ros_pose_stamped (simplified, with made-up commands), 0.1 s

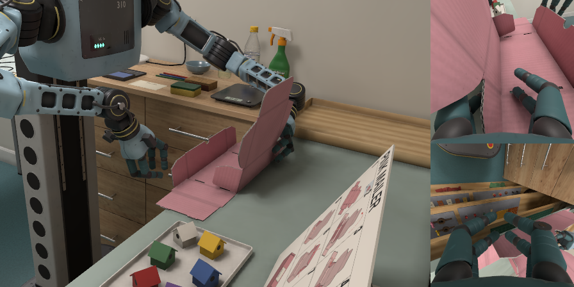R 326 -89 830, 19 49 -85, -9 87 48, 10, tips 19 -16 130, 19 10 127, -19 12 128, -19 -13 128. L 511 166 834, 4 -87 -49, -99 3 -14, 37, tips 19 27 131, 19 -27 130, -19 -27 131, -19 27 131. Base. Camera 903 -867 1313, -44 81 -39, 87 49 5
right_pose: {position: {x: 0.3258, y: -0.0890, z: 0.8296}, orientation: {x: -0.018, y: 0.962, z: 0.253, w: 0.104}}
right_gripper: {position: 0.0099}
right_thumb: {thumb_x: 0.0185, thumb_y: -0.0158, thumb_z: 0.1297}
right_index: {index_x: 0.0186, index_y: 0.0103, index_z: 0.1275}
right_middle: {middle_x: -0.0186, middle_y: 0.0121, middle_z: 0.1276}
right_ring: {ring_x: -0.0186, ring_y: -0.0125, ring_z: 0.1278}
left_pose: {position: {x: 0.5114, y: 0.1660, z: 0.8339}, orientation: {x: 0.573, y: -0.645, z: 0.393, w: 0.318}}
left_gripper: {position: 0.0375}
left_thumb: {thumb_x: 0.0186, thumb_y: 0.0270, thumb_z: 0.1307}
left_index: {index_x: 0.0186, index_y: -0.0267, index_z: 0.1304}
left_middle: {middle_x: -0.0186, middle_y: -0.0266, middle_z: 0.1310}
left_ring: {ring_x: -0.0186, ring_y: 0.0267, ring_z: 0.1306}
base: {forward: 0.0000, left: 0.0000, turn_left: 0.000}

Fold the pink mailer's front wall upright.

right_pose: {position: {x: 0.3268, y: -0.0885, z: 0.8291}, orientation: {x: -0.018, y: 0.962, z: 0.253, w: 0.104}}
right_gripper: {position: 0.0000}
right_thumb: {thumb_x: 0.0185, thumb_y: 0.0032, thumb_z: 0.1197}
right_index: {index_x: 0.0186, index_y: -0.0147, index_z: 0.1115}
right_middle: {middle_x: -0.0186, middle_y: -0.0139, middle_z: 0.1116}
right_ring: {ring_x: -0.0186, ring_y: 0.0135, ring_z: 0.1118}
left_pose: {position: {x: 0.5102, y: 0.1660, z: 0.8236}, orientation: {x: 0.571, y: -0.648, z: 0.395, w: 0.312}}
left_gripper: {position: 0.0225}
left_thumb: {thumb_x: 0.0182, thumb_y: 0.0278, thumb_z: 0.1314}
left_index: {index_x: 0.0186, index_y: -0.0207, index_z: 0.1304}
left_middle: {middle_x: -0.0186, middle_y: -0.0265, middle_z: 0.1306}
left_ring: {ring_x: -0.0186, ring_y: 0.0376, ring_z: 0.1324}
base: {forward: -0.0001, left: 0.0002, turn_left: 0.000}
